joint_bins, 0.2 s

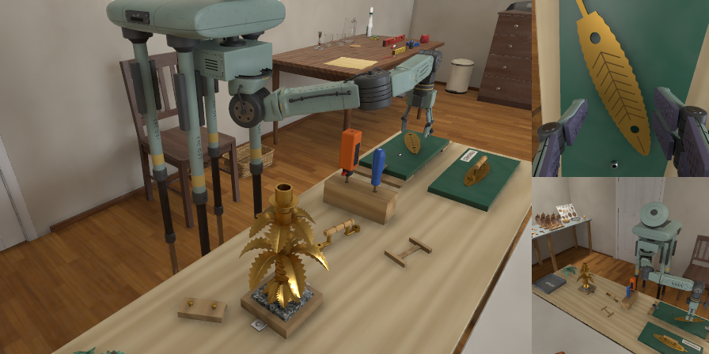R joints -19 102 -90 75 -78 93 -2, 555 509 848, 0 0 -100, 99 11 0, 67. Torso joints 577. Base. Camera 1016 -814 1367, -59 65 -48, 75 67 -1

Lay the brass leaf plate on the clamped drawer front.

123 126 129 124 126 130 85 143 128 128 128 128
